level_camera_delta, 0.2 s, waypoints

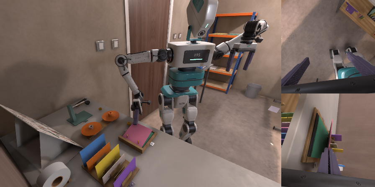R -35 567 648, -8 24 -97, -16 -96 -23, 2. L 655 273 864, 0 100 0, -98 0 -19, 128. Base. Camera 623, 0 47 88, 100 0 0

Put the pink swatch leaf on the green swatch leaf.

R500500500500500500511 L500500500 B500500500
